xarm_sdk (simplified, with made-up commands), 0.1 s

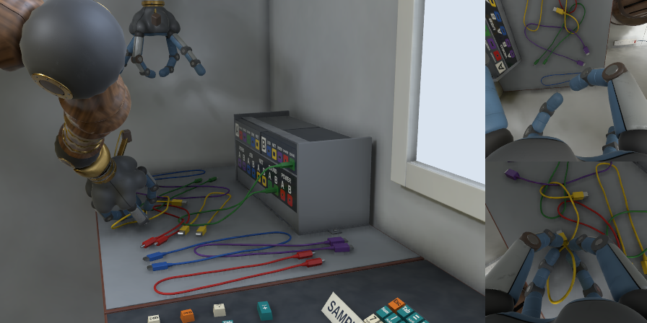R 545 88 837, 41 62 -67, 33 -79 -52, 20, tips 0 -20 178, 15 5 177, -6 19 176, -23 -7 178. L 635 327 1119, 0 0 -100, -76 -65 0, 23, tips 0 21 163, 146 0 157, 0 -21 162, -146 0 158. Base. Camera 460 -1056 1209, 27 93 -23, 96 -29 -3
right.set_servo_cartesian([544.7, 87.7, 837.5, -142.2, -31.6, 0.5])
right.set_gripper_position(86)
right.move_thumb(0.0, -20.3, 178.1)
right.move_index(15.4, 5.0, 177.4)
right.move_middle(-6.0, 19.0, 176.3)
right.move_ring(-23.0, -7.5, 177.6)
left.set_servo_cartesian([634.7, 326.8, 1118.9, 179.8, 0.0, -49.6])
left.set_gripper_position(99)
left.move_thumb(0.0, 21.2, 162.8)
left.move_index(145.7, -0.1, 157.5)
left.move_middle(0.0, -21.1, 162.4)
left.move_ring(-145.5, 0.3, 158.0)
base.move(0.0, 0.0, 0.0)

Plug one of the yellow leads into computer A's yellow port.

right.set_servo_cartesian([544.4, 87.1, 838.8, -142.2, -31.6, 0.5])
right.set_gripper_position(247)
right.move_thumb(0.0, -38.3, 179.1)
right.move_index(30.4, 0.0, 179.4)
right.move_middle(2.0, 37.0, 179.3)
right.move_ring(-34.9, 2.5, 179.6)
left.set_servo_cartesian([634.7, 326.6, 1119.0, 179.8, 0.0, -49.6])
left.move_thumb(0.0, 21.3, 162.7)
left.move_index(145.8, -0.1, 157.4)
left.move_middle(0.1, -21.5, 162.6)
left.move_ring(-145.9, 0.3, 158.2)
base.move(0.0, 0.1, 0.0)
